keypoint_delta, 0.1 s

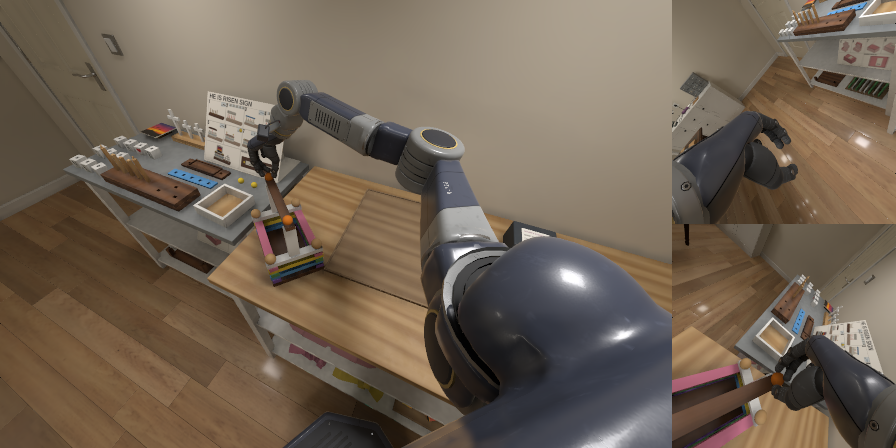R -189 404 590, 0 100 0, -92 0 40, 14, tips 15 28 125, 24 62 126, 6 53 120, -10 40 65, -22 40 58. L -538 405 -20, 0 100 0, 70 0 -72, 32, tips 15 -23 124, 23 -70 125, 7 -70 125, -10 -40 66, -22 -39 59. Base. Head -34 46. Camera 656, 0 72 69, 100 0 0

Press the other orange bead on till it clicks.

R499499502517500491482500506t500497500i501510498m500524506r500500500l500500501 L499500501504501497497501503t500500500m500500500r500500500l501500499 B500500500
